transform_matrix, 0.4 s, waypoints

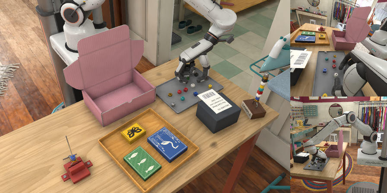R 568 275 20, 31 -18 -93, -50 -87 0, 19, tips 24 38 154, 24 95 156, 9 62 105, -14 57 94, -30 55 85. Base. Camera 1176 -416 782, -59 43 -68, 58 81 0
matrix: 0.809 -0.501 0.306 0.568 -0.468 -0.865 -0.180 0.275 0.355 0.002 -0.935 0.020; gripper: 0.019; thumb: 0.024 0.038 0.154; index: 0.024 0.095 0.156; middle: 0.009 0.062 0.105; ring: -0.014 0.057 0.094; little: -0.030 0.055 0.085
base: 0.000 0.000 0.000

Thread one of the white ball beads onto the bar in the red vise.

matrix: 0.809 -0.501 0.307 0.574 -0.472 -0.865 -0.169 0.273 0.350 -0.008 -0.937 0.007; gripper: 0.011; thumb: 0.025 0.043 0.154; index: 0.025 0.087 0.156; ring: -0.014 0.058 0.093; little: -0.030 0.056 0.084
